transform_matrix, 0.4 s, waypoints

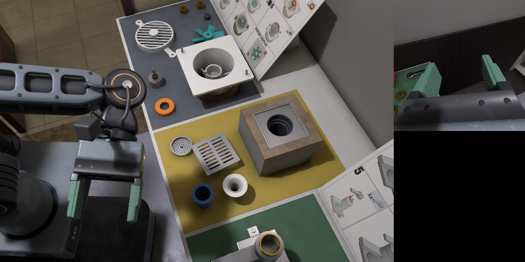R 382 -96 348, -2 -98 -17, -99 -1 15, 72. Camera 548 -225 816, -7 50 -87, 100 5 -5
matrix: 0.151 -0.988 -0.017 0.382 -0.173 -0.009 -0.985 -0.096 0.973 0.152 -0.172 0.348; gripper: 0.072

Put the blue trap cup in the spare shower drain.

matrix: 0.257 -0.934 0.247 0.395 -0.151 -0.291 -0.945 -0.085 0.955 0.205 -0.216 0.325; gripper: 0.014
